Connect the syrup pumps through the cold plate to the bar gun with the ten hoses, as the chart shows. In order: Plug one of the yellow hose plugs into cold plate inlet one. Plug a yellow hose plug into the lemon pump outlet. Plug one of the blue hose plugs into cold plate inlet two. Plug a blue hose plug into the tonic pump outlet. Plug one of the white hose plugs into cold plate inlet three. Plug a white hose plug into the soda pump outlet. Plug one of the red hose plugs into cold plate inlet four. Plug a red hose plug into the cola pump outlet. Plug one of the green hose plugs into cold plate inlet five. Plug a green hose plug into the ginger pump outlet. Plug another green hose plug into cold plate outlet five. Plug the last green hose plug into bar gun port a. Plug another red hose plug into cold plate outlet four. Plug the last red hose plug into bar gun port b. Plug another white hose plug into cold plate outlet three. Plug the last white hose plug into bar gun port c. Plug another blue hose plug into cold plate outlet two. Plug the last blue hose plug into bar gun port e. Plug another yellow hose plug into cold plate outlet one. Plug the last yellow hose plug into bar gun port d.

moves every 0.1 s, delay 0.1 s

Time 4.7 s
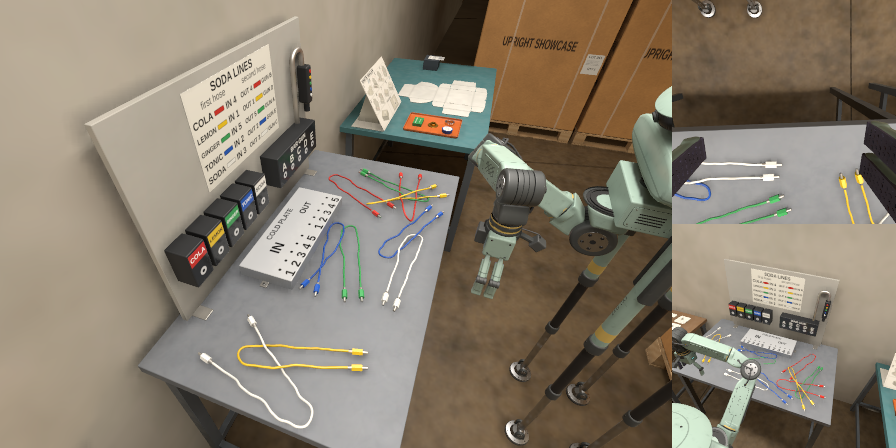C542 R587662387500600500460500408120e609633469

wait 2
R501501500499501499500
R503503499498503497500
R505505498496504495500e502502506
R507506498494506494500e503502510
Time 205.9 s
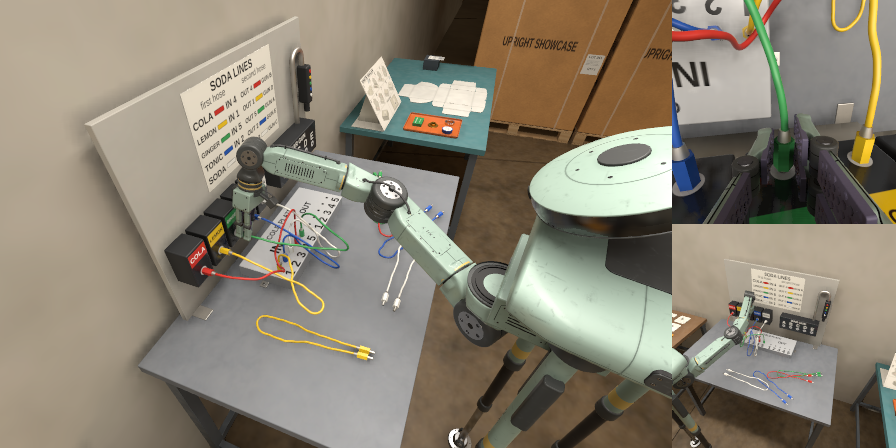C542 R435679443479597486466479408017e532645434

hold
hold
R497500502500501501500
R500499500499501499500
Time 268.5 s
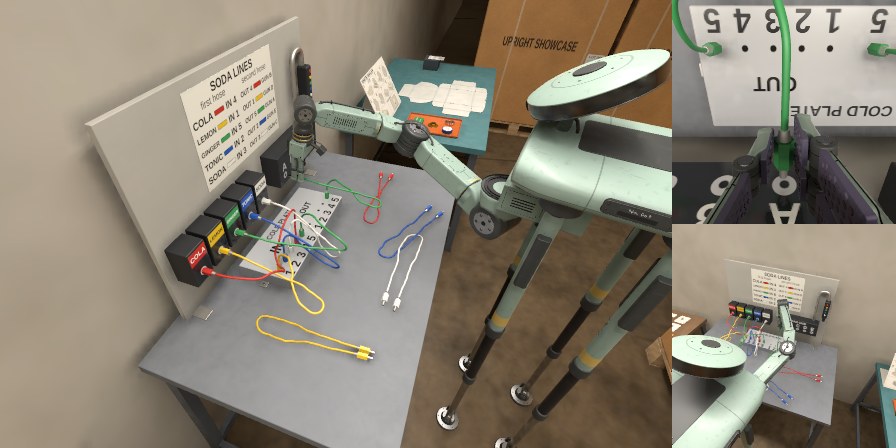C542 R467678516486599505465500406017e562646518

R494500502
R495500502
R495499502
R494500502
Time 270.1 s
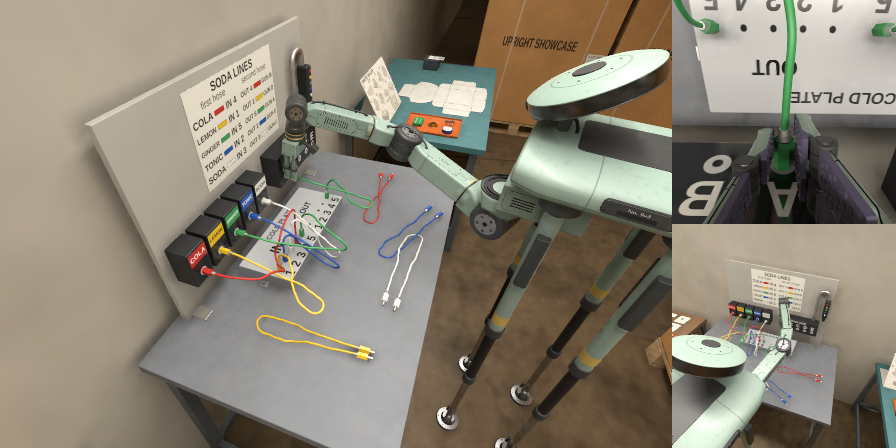C542 R462678518486599505466500406017e556647513

hold
R500500500500500499511
hold
hold
hold
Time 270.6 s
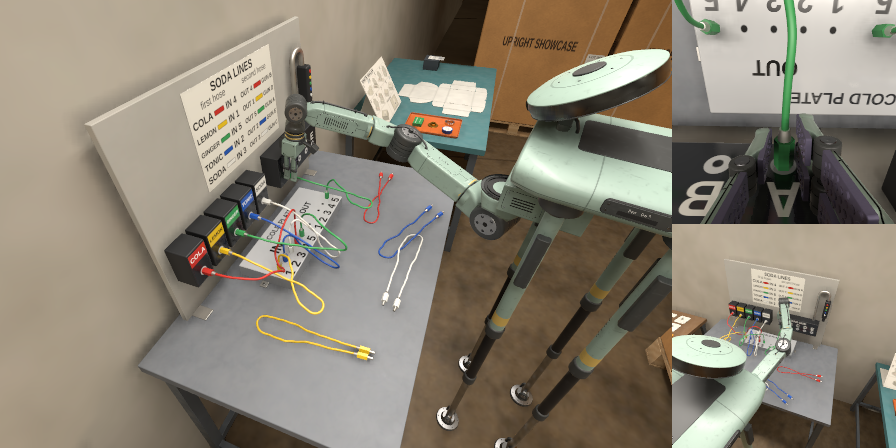C542 R462678518486599505466500406027e556647512

R500499500
R501495500
R503488499500500500504
R509479496e508488500
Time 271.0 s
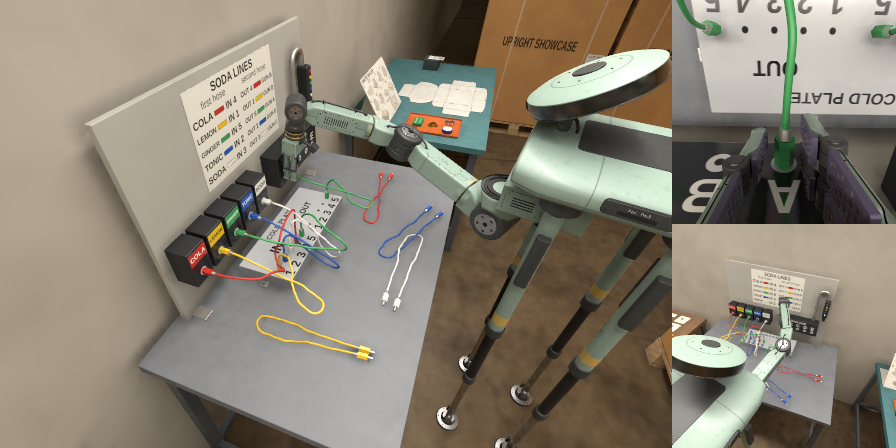C542 R463676518487599505466500406029e556646512

R518471493e515484505
R533471488e530483517
R546478483e541487527
R553486480e545491529
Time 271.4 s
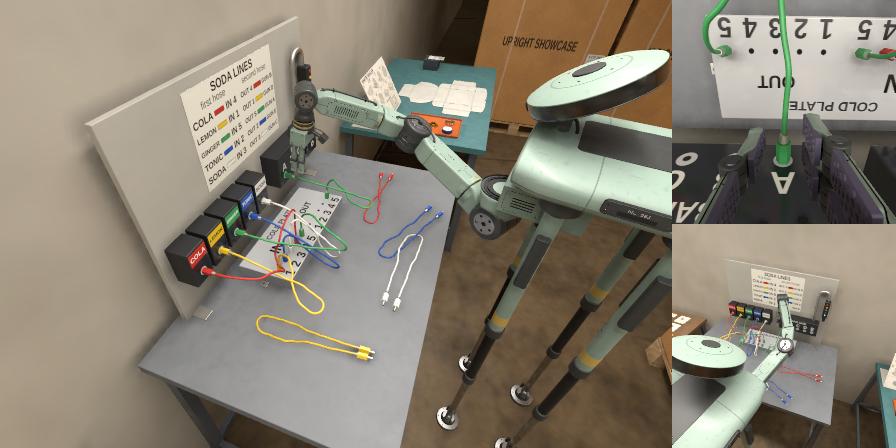C542 R475665513486599506466500406032e567639518

R556490479e545493526
R557492478499502499500e544494522
R557493478499505499500e542493517
R557494479498511498500e540493513
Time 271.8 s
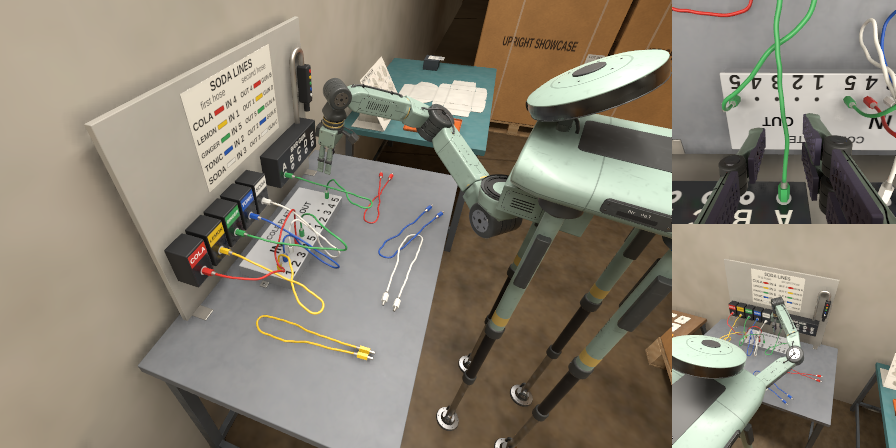C542 R499661504485599506462500407032e586636528

R557495483498516498500e540492510
R556500495498519498500e544495510
R554506511498520498500e547501510
R542514530498520498500e544507510
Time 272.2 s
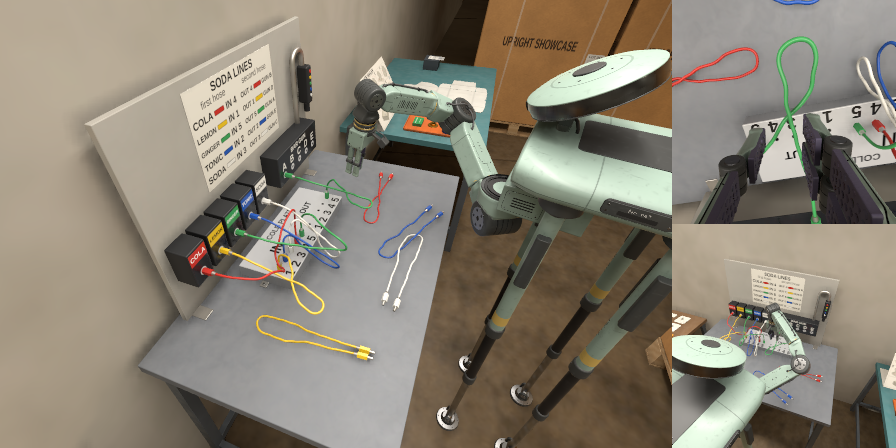C542 R520661501488599508443500418032e600633532

R529519545498520498500e537511509
R520522552498520498500e531513508
R517523554499520498500e526515507
R516523554500520499500e523513505
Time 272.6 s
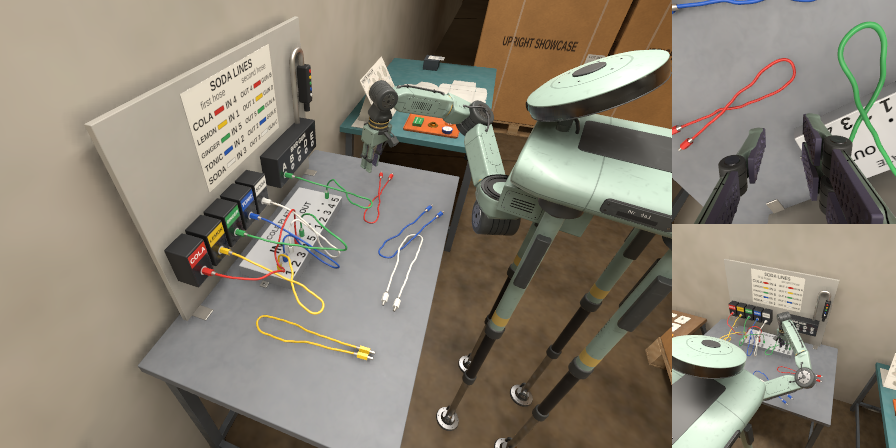C542 R532670522493599509420499440032e620639536

R516523555501520499500e522511503
R516522555501520499500e520509502
R516523555501520500500
R515523554502519500500
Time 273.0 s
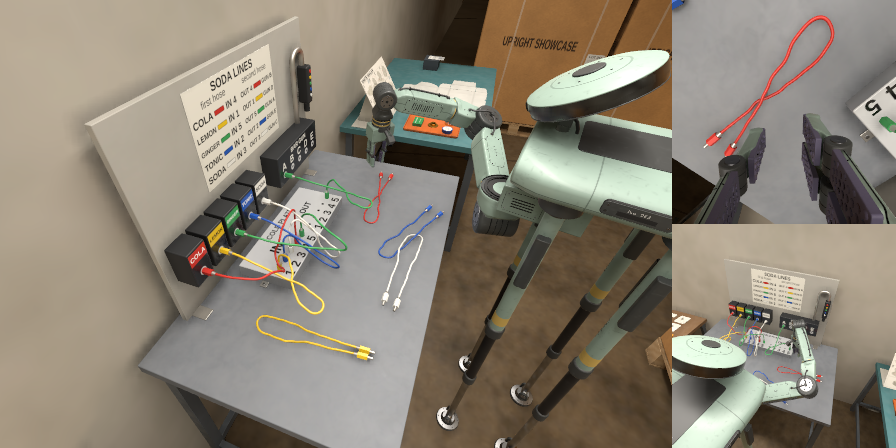C542 R539680545497599511406500466032e628644538

R515523555502520500524e510510502
R516522555502520500500e508509502
R516523555502520500500e506510502
R514525552502519501500e502511503
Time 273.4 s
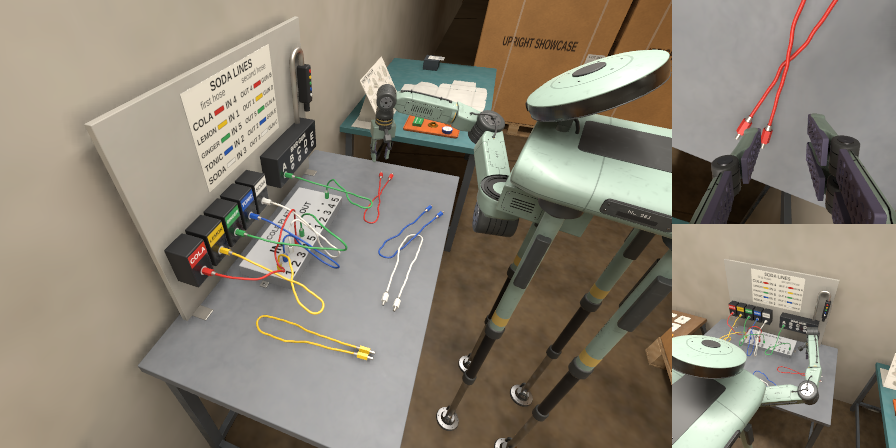C542 R545688565500599513400501491044e631648539

R513528546503518501500
R508532530503514500500
R503534513502508500500
R499526502501503500500
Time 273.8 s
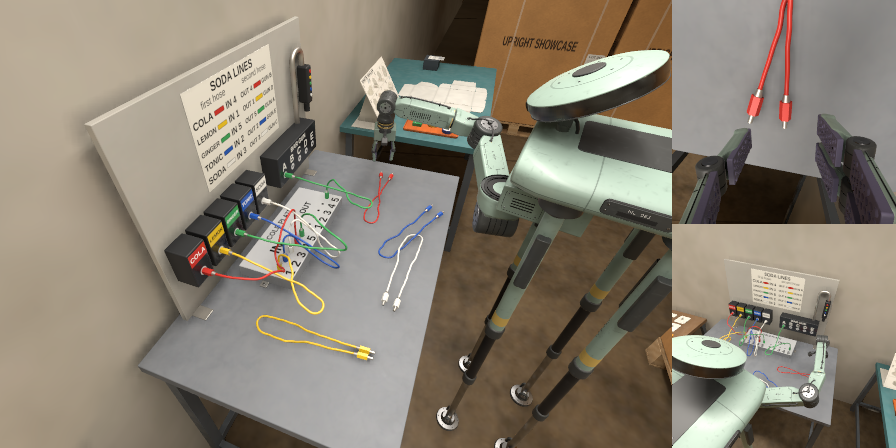C542 R550701581503599514401501514056e631654540

R500516500
R500508500
Re502498499
hold
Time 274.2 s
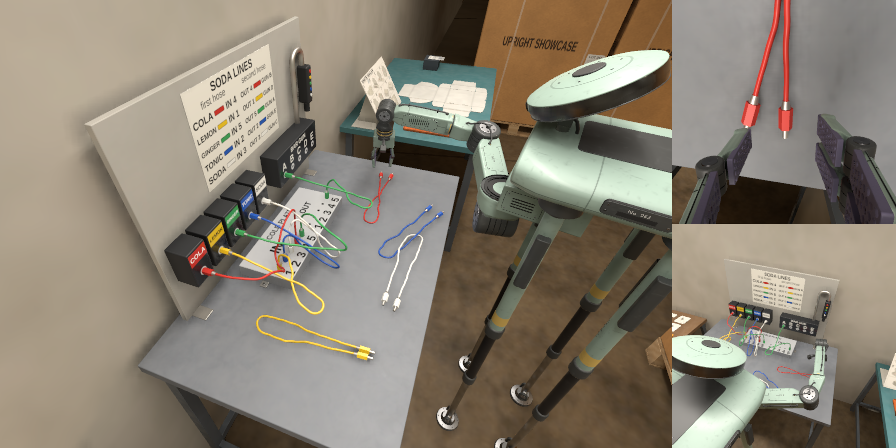C542 R549707581503599515401501515056e632657541

hold
R500505500500500500476
R500513501
R500522501500501500500
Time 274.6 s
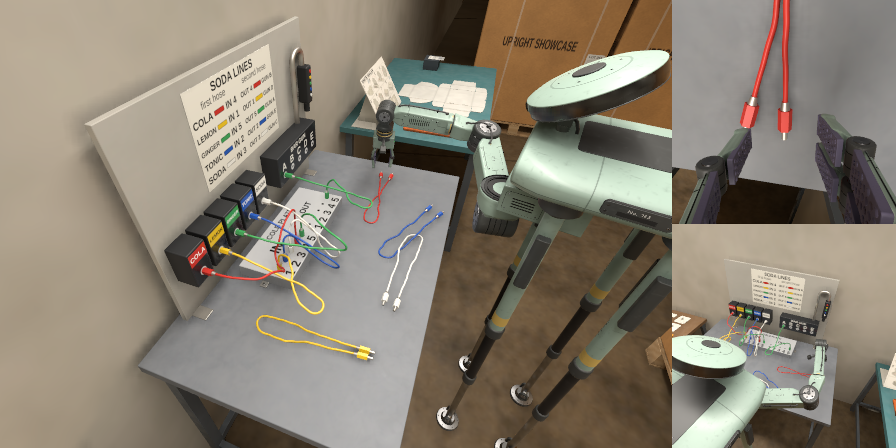C542 R549709582503599515401501515051e632658541

R500526501
R500525501
R500521501e502508501
R500517500501501500500
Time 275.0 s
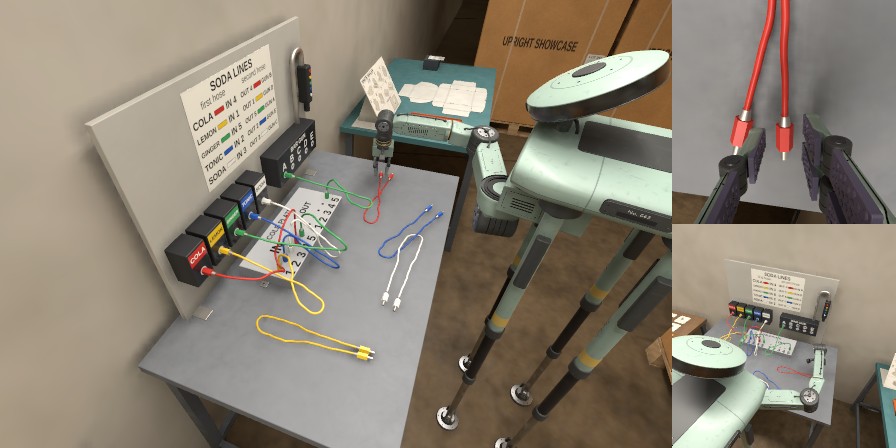C542 R549720582503599515401501516032e632663542

R500512500
R500509500
R500506500
hold
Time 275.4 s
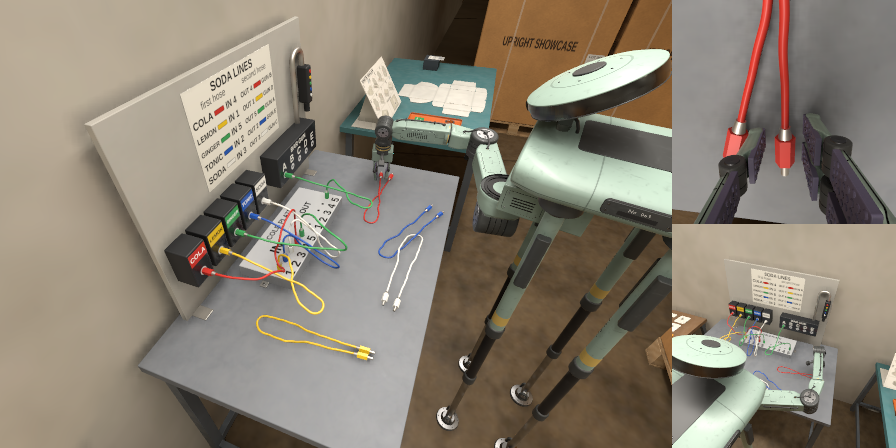C542 R549724582503599516401500517032e633665542

hold
R500501500
R500501500499500500468
hold
hold
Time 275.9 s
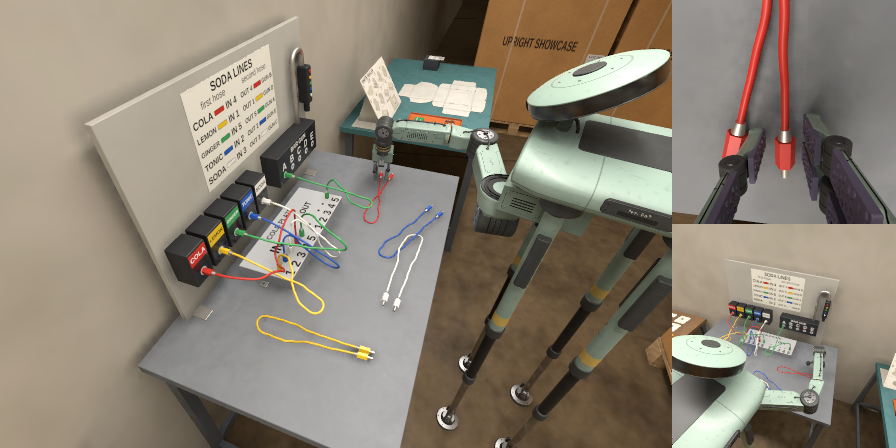C542 R549724582503599515401500517031e633665542

hold
hold
hold
hold
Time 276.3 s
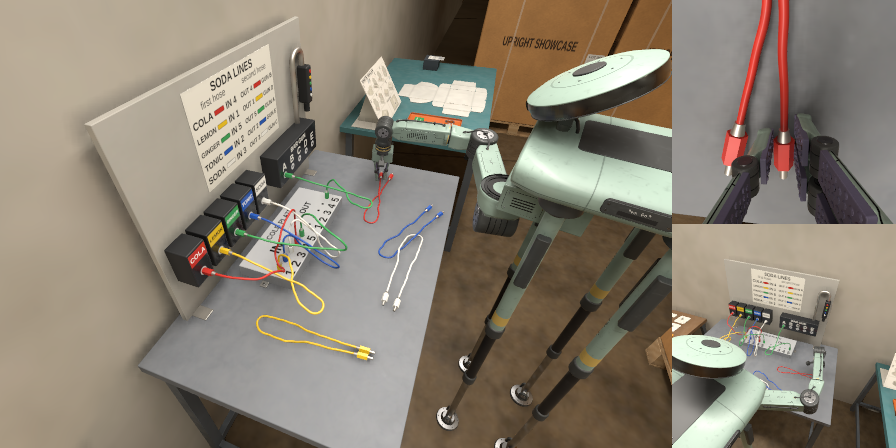C542 R549724582503599515401500517017e633666542

hold
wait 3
R500494500
R500487500501499500500
R499474498501498501500
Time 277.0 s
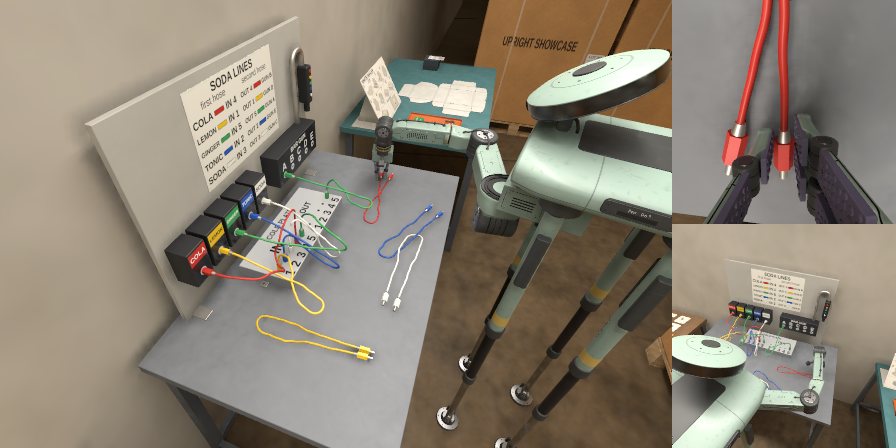C542 R549723582503599515401500517017e633665542

R499464495502495501500e505481496
R497459491506486503500e512478494
R496458487510478504500e520480492
R495461482512475504500e523484491
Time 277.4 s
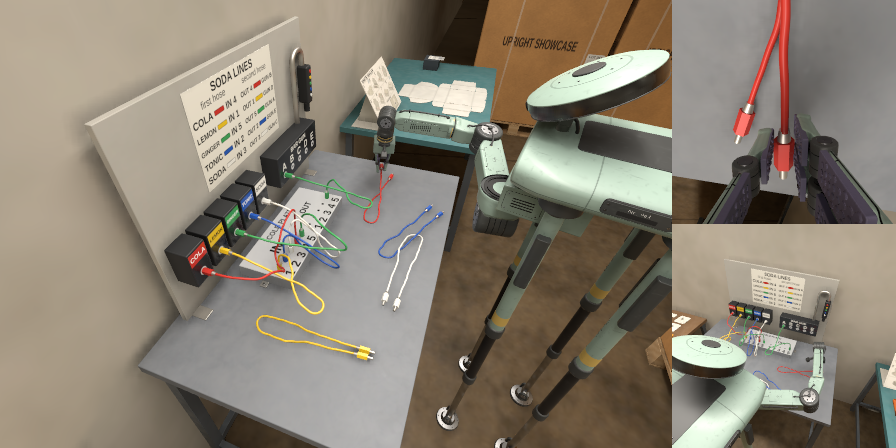C542 R548708579497598522400496503017e638657540

R494463478514474504500e522487491
R493465475515475502500e520488491
R493466475515476501500e518487491
R493466474516476500500e516486490
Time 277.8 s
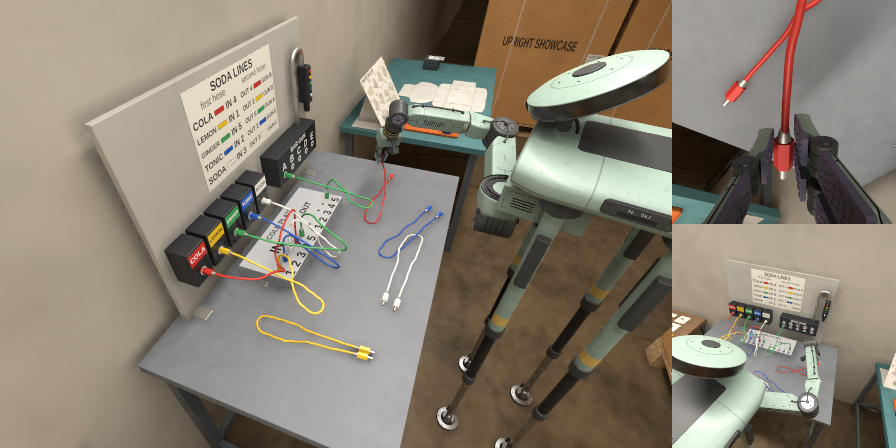C542 R546694571484592536405495470017e645652537

R493466475516477500500e515487490
R493465474518477499500e514487490
R493464475519478498500e512487491
R492465474520478497500e510487491
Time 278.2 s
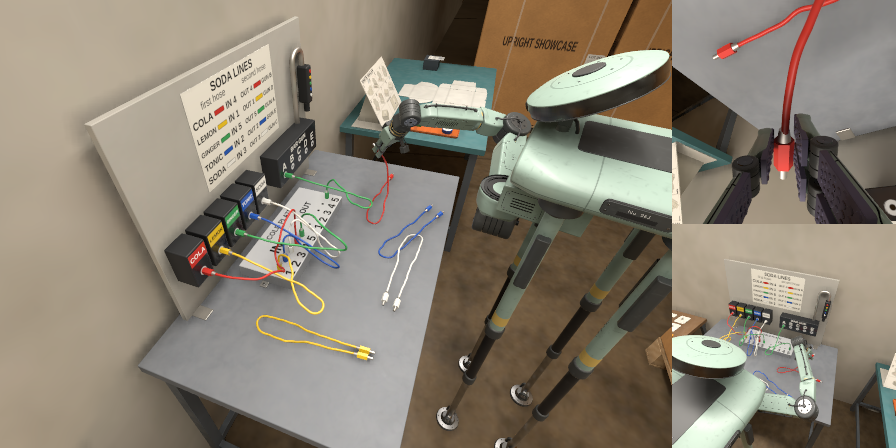C542 R544679560469581550421507440017e651646533

R493466475520480497500e508486490
R493465475521481496500e504495496
R493464475522482495500e499501501
R493464476523483495500
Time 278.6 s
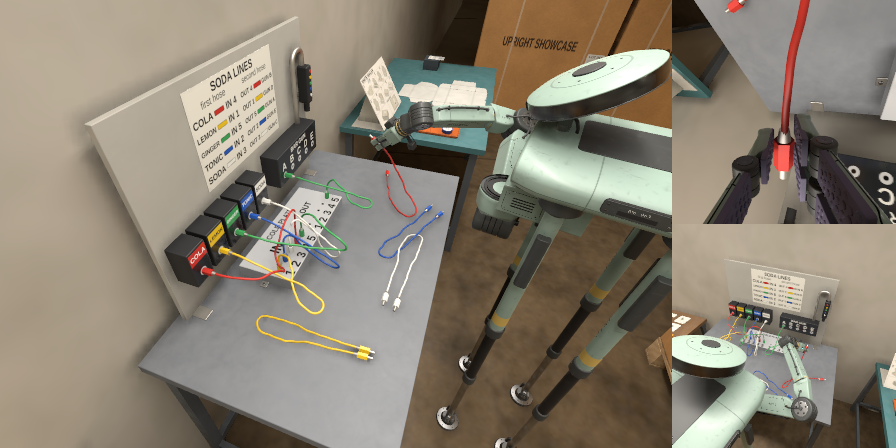C542 R541664549456566561442531425017e654642529

R493464476524484494500e497495499
R493462476525485494500e494496501
R494462479525487494500e495495500
R494461481526488493500e492496502
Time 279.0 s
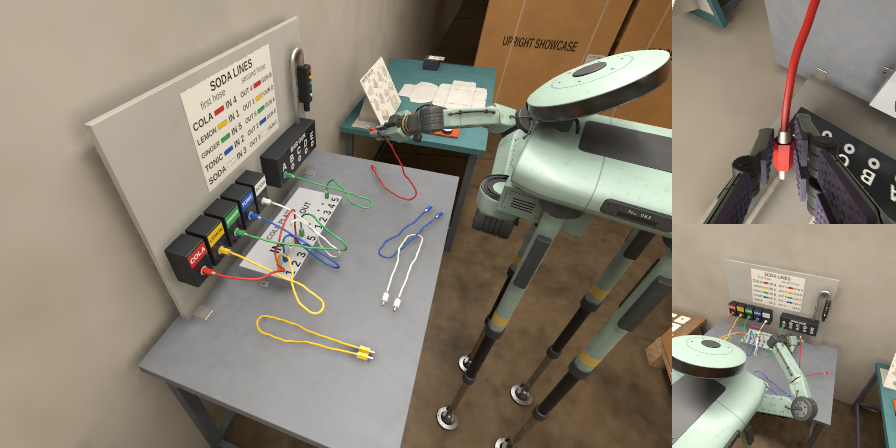C542 R538647538444545570466564431017e652640529

R495459481526489493500e492496502
R495459483526491493500e489498504
R496458485527492492500e494494500
R496458487527493492500e494494499
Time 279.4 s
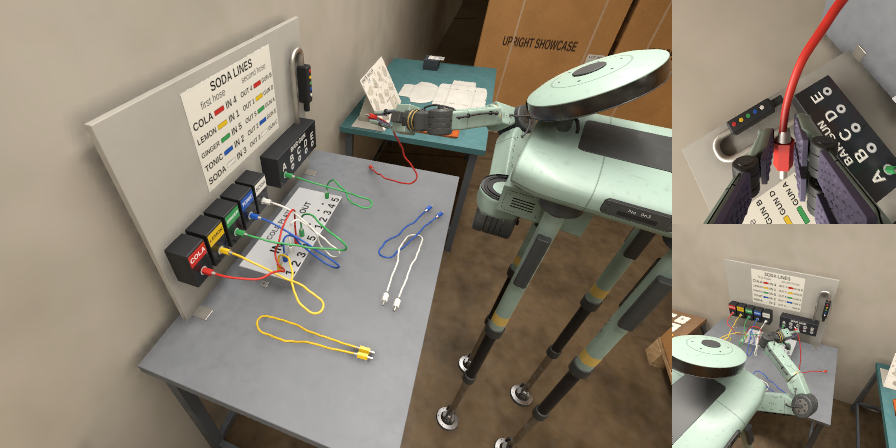C542 R536632531438526574482587454017e649639530

R497456489528494493500e495494498
R497457491528496493500e493498502
R498456492529497492500e492500503
R498456494528499492500e490503505
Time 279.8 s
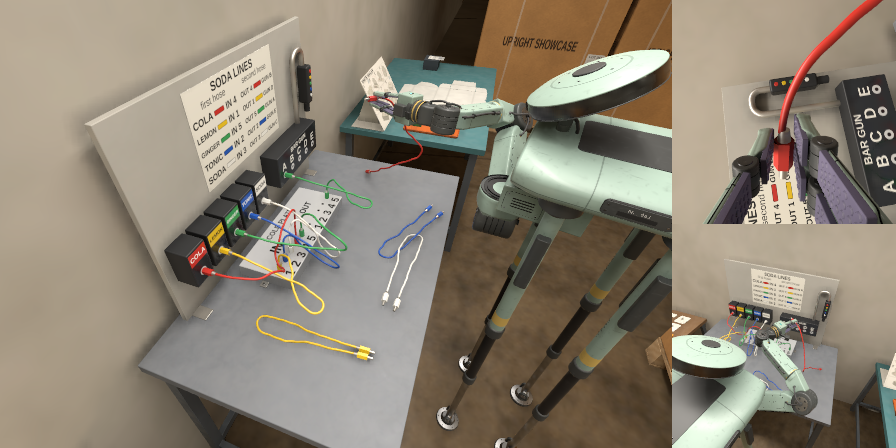C542 R534611526433501574497600496017e646636530

R499456496528500493500e495501502
R499454497529501493500e496501502
R500455498529503494500e499499500
R500455499529504494500e496502502
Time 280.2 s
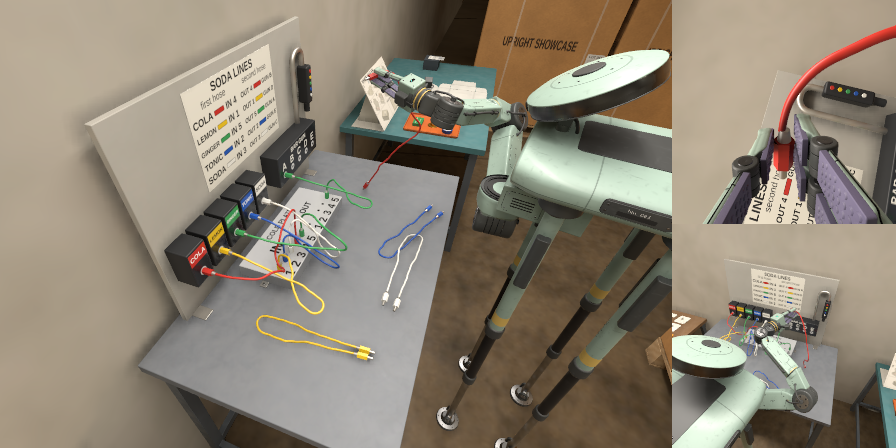C542 R534592524432479570508593536017e644636531

R500455500529506494500e499499500
R500455500528507494500e495500502
R501456499528508495500e492503504
R501457499527509496500e492503504
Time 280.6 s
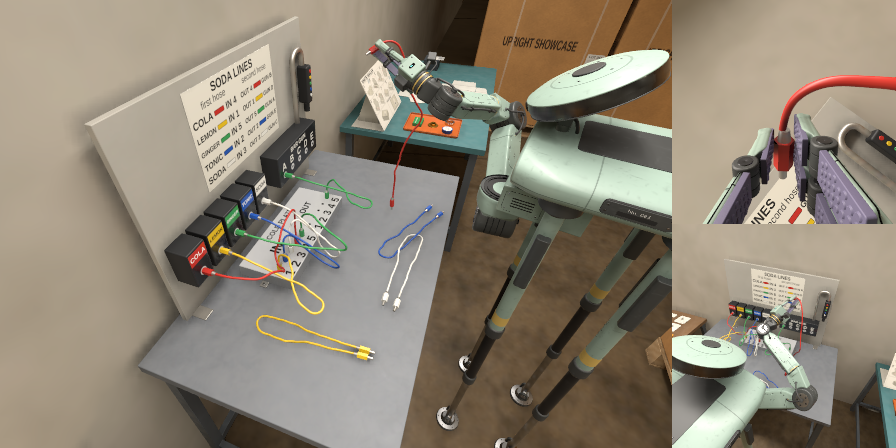C542 R534573524436457563520570568017e641636532

R500461500524509497500e492501503
R500471500515506498500e491501503
R500482500e491502504
R500492500501500500500e494502502
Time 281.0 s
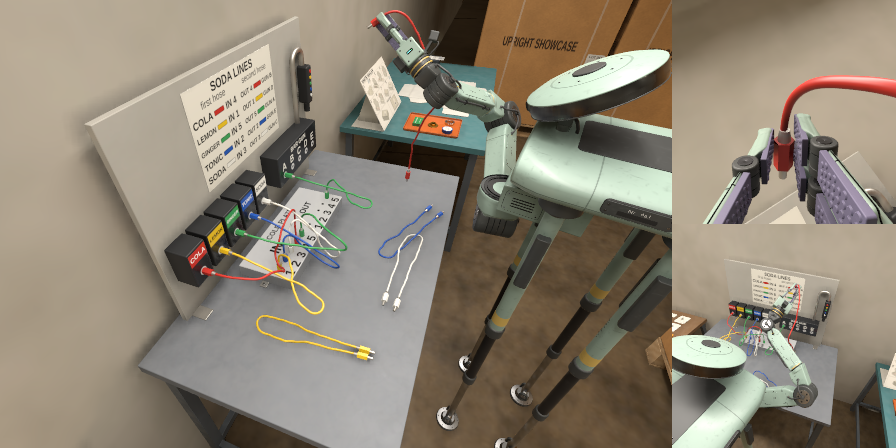C542 R534560523440443556531549582017e638636532

hold
hold
hold
hold
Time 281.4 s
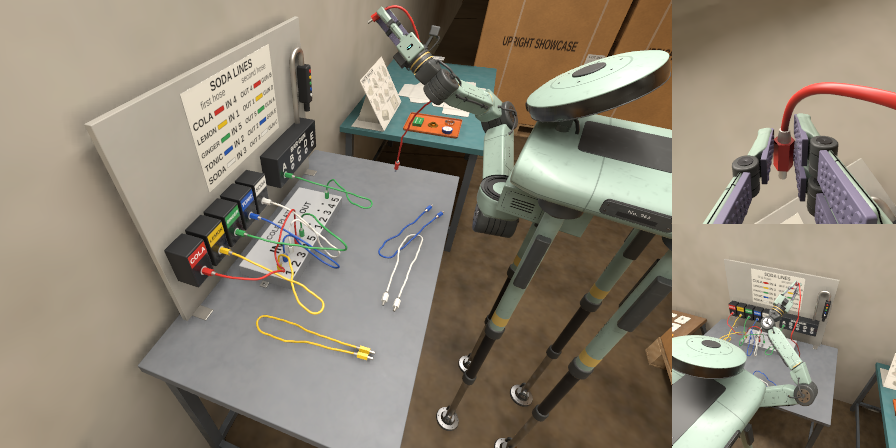C542 R534557524440443556531548582016e637637533

hold
R500501500
hold
hold
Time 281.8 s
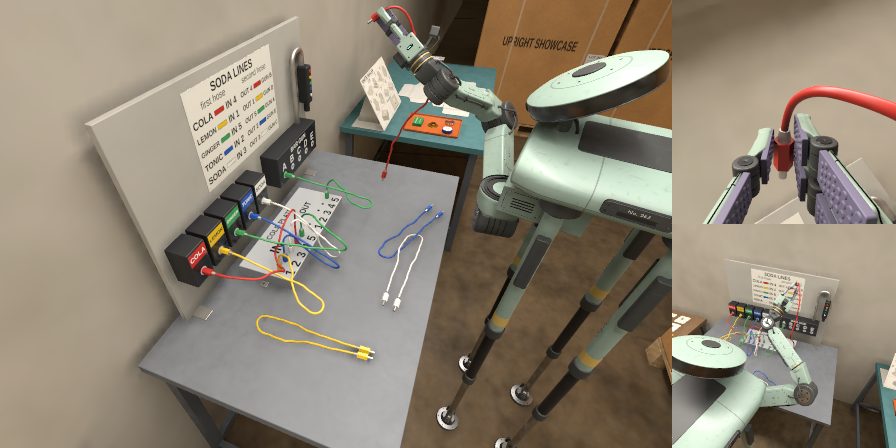C542 R534558523440443556531548582016e637637533

hold
hold
hold
hold
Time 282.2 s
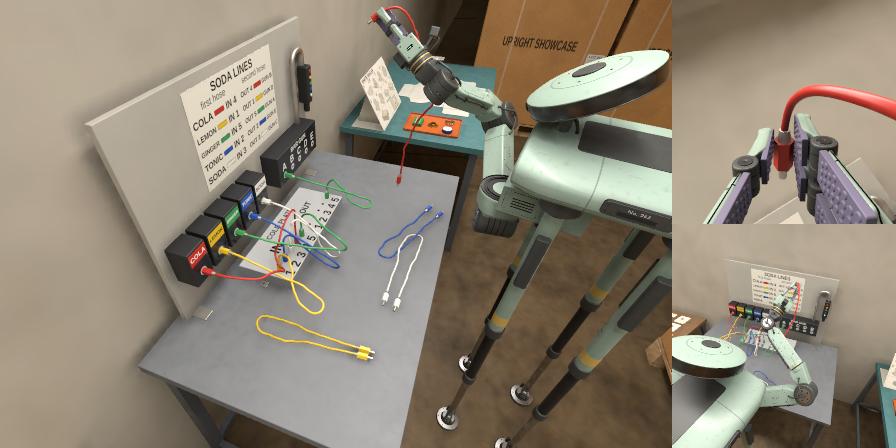C542 R534558524440443556531548582016e637637533

hold
hold
hold
hold
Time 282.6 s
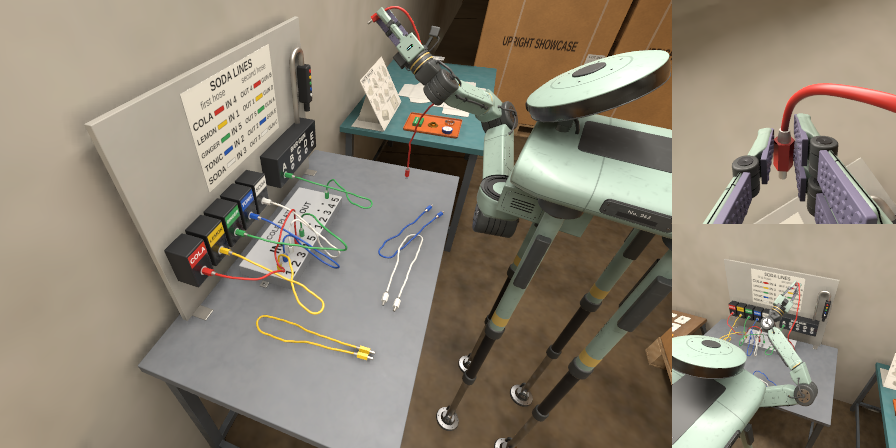C542 R534558523440443556531548582016e637637533

hold
hold
hold
hold
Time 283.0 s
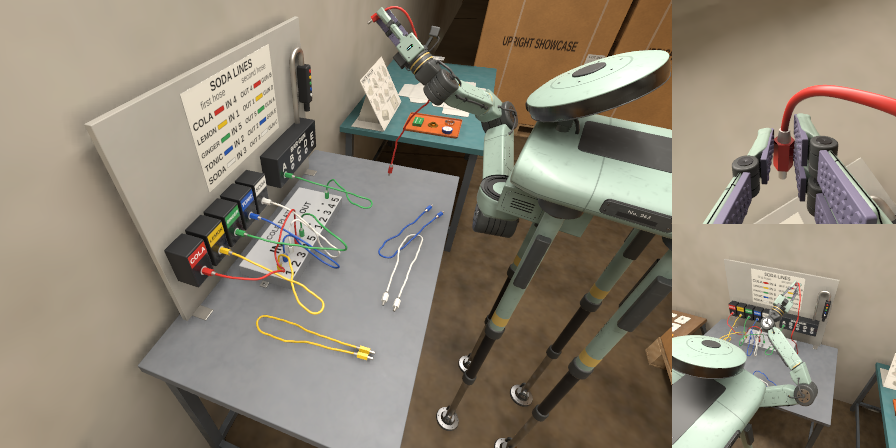C542 R534558523440443556531548582016e637637533

hold
hold
hold
hold
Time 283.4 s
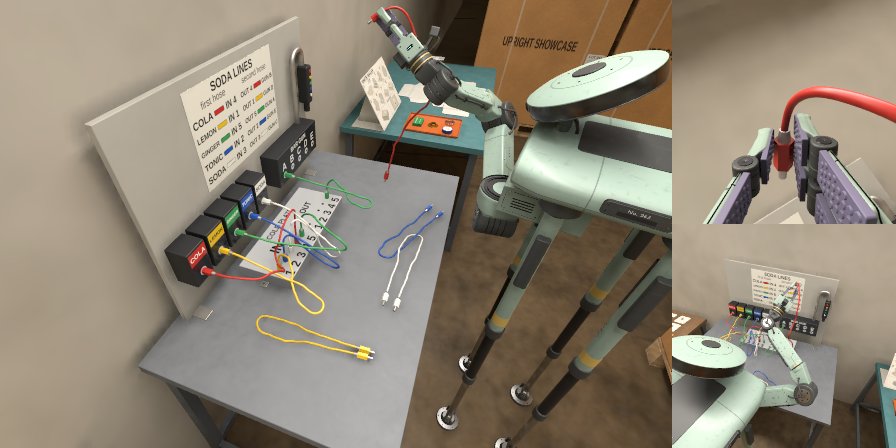C542 R534558523440443556531548582016e637637533

hold
hold
hold
hold
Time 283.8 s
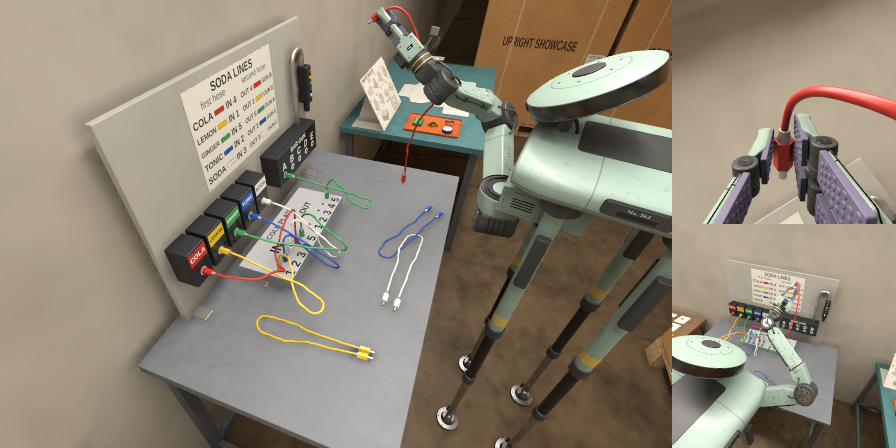C542 R534558523440443556531548582016e637637533

hold
hold
hold
hold
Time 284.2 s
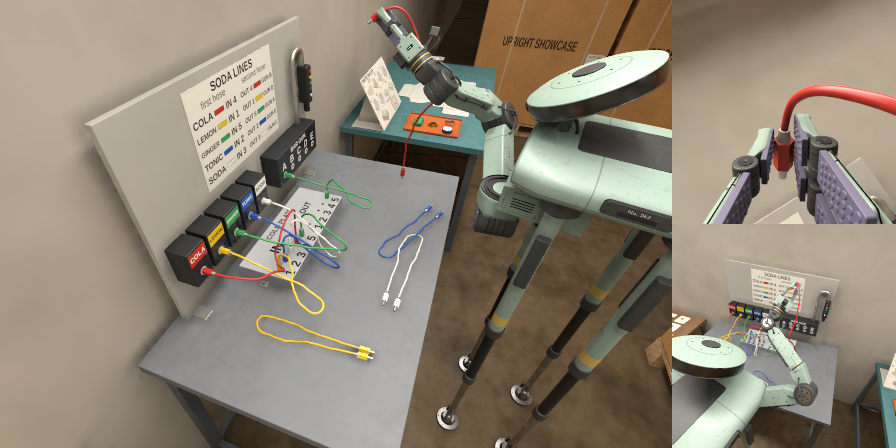C542 R534558523440443556531548582016e637637533

hold
hold
hold
hold
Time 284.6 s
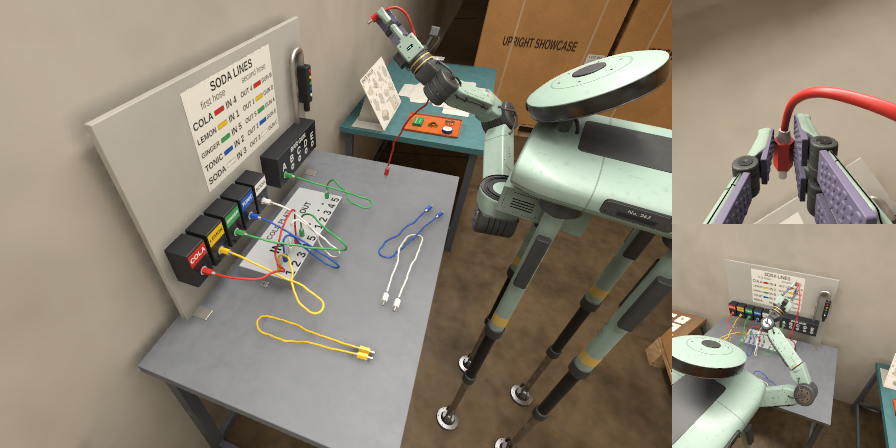C542 R534558523440443556531548582016e637637533

hold
hold
hold
hold
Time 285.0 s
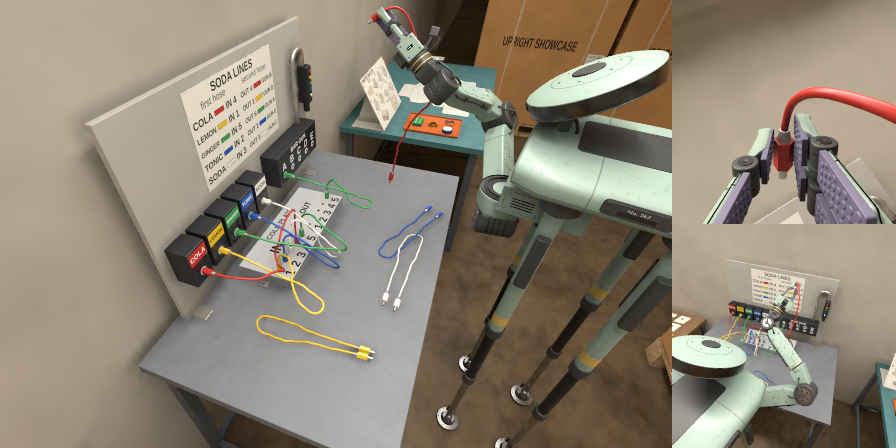C542 R534558523440443556531548582016e637637533

hold
hold
hold
hold
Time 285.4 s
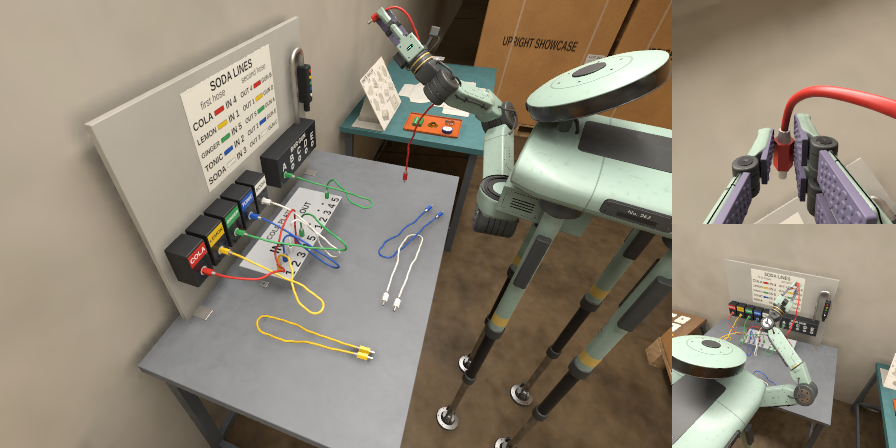C542 R534558523440443556531548582016e637637533

hold
hold
hold
hold
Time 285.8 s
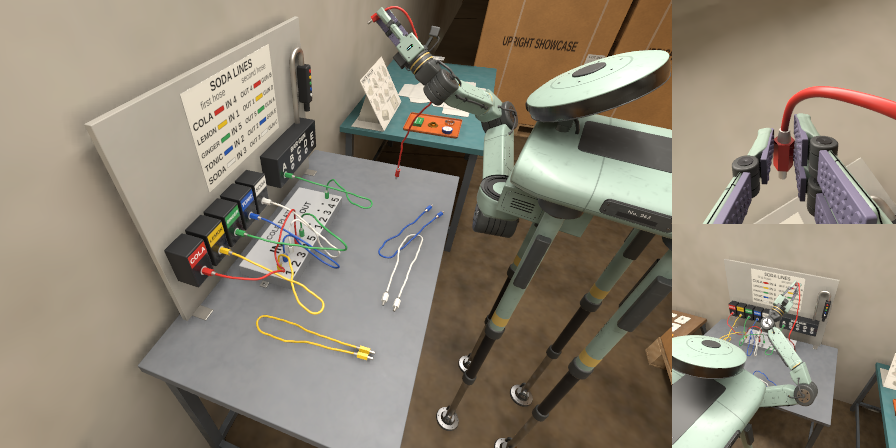C542 R534558523440443556531548582016e637637533

hold
hold
hold
hold
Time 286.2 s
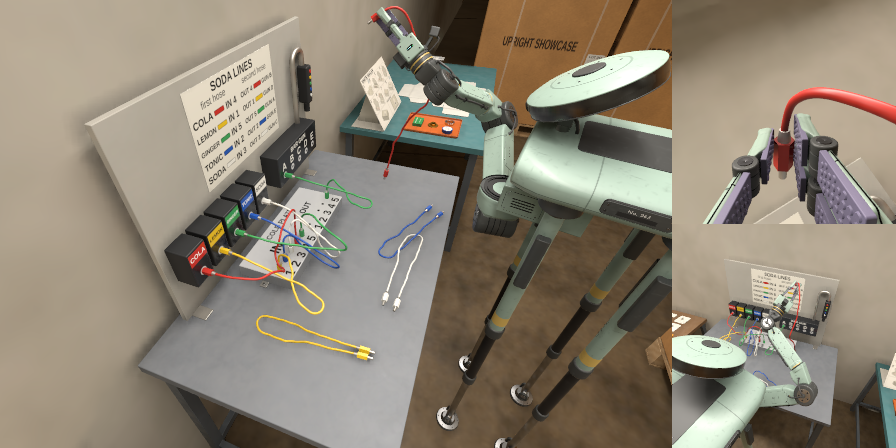C542 R534558523440443556531548582016e637637533

hold
hold
hold
hold
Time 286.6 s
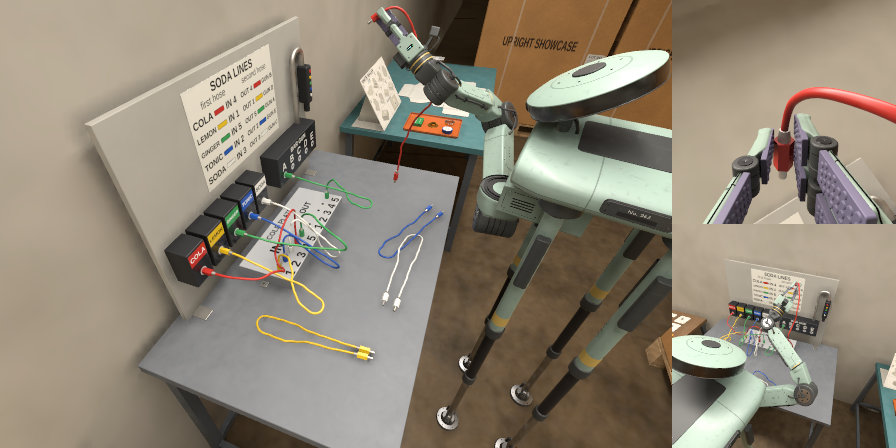C542 R534558523440443556531548582016e637637533

hold
hold
hold
hold
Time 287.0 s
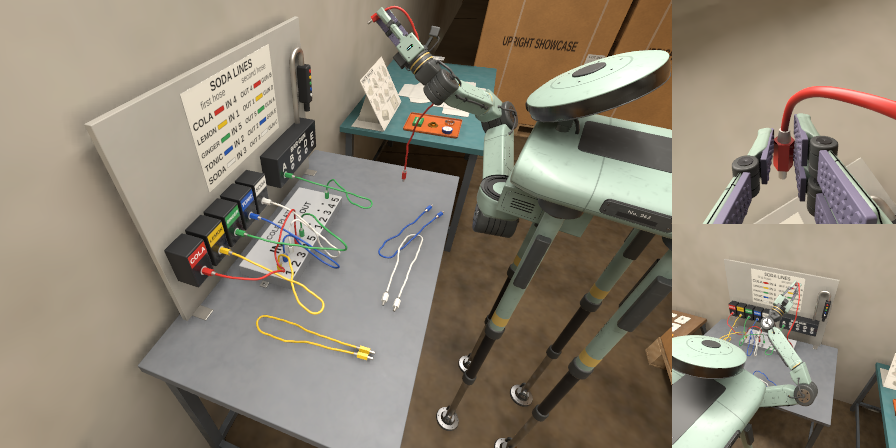C542 R534558523440443556531548582016e637637533

hold
hold
hold
hold
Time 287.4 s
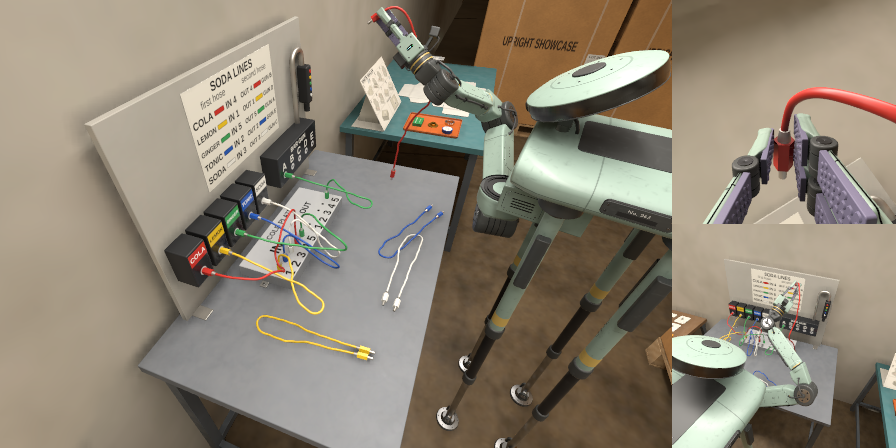C542 R534558523440443556531548582016e637637533

hold
hold
hold
hold
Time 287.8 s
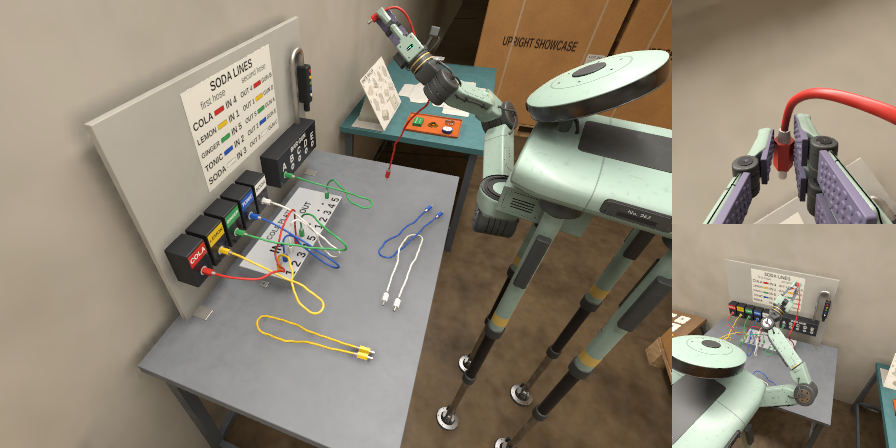C542 R534558523440443556531548582016e637637533

hold
hold
hold
hold
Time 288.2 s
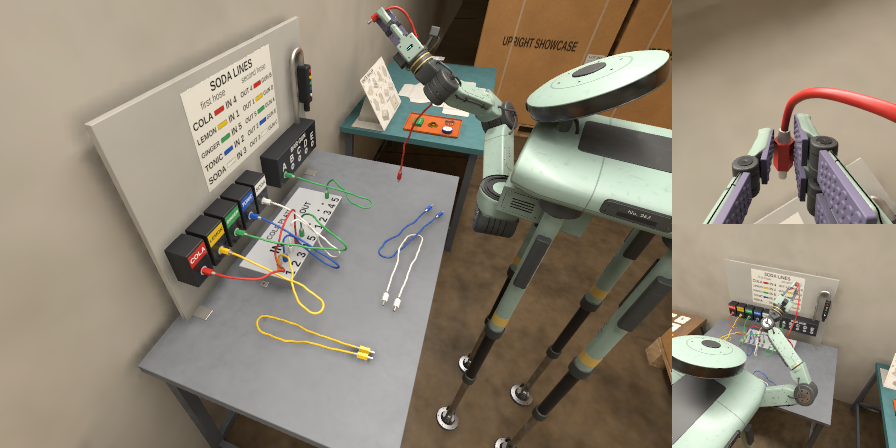C542 R534558523440443556531548582016e637637533

hold
hold
hold
hold
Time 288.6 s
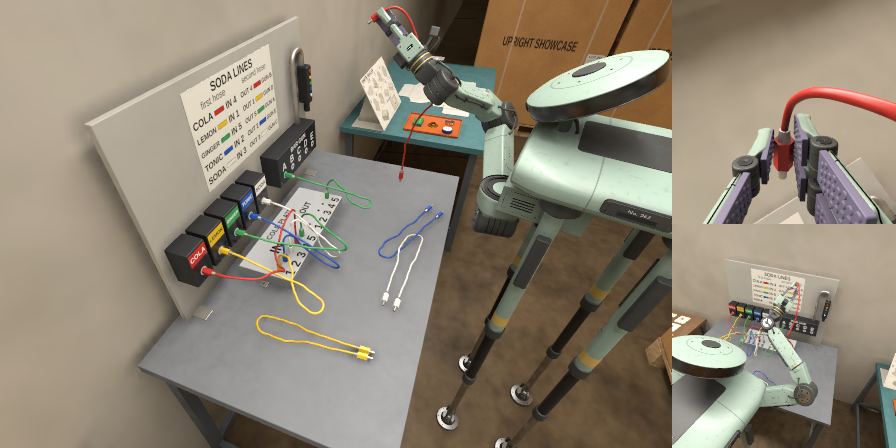C542 R534558523440443556531548582016e637637533

hold
hold
hold
hold
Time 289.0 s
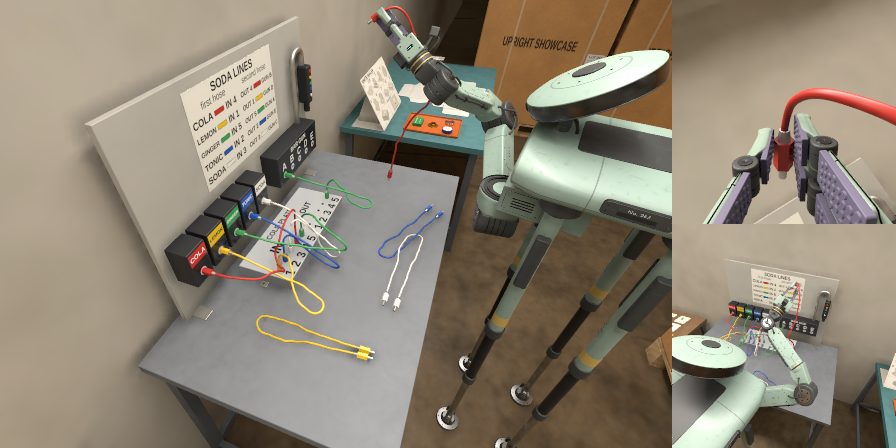C542 R534558523440443556531548582016e637637533

hold
hold
hold
R499505501
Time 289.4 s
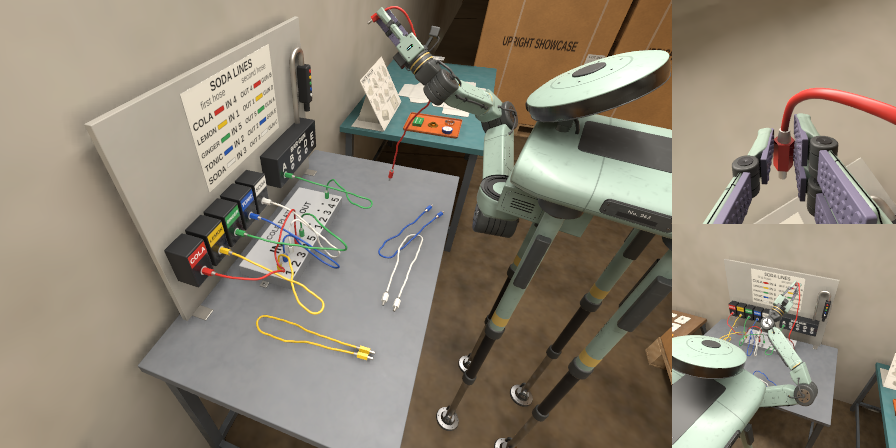C542 R534558523440443556531548582016e637637533

R499511502
R498521503
R498530505
R497541507
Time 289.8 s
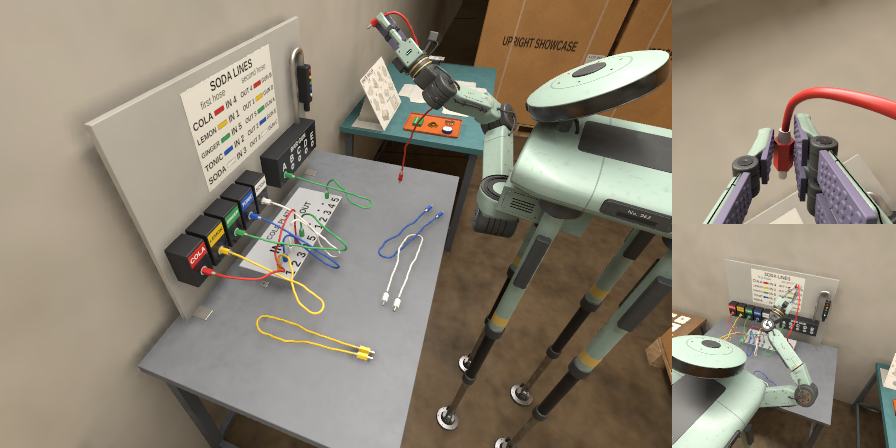C542 R533564524440443556531548582016e638642535

R496548508
R495552509
R493552512e505533508
R489547520
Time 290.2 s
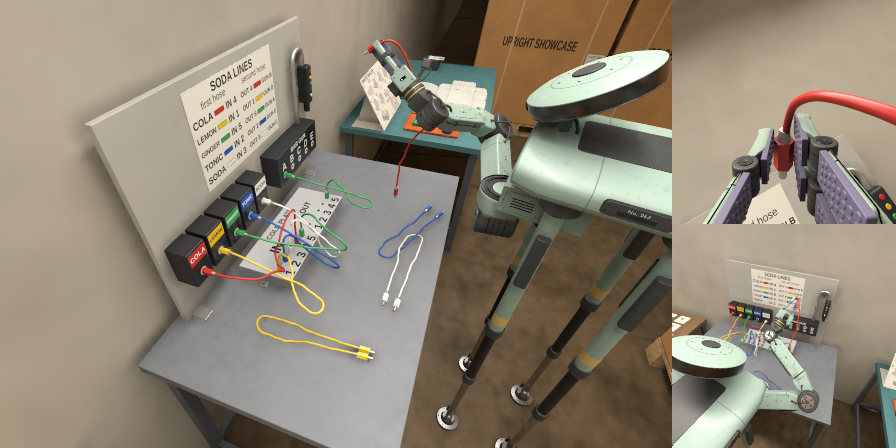C542 R532581527440443556530548582017e639652538

R485536528
R483523531
R485511529
R489503521
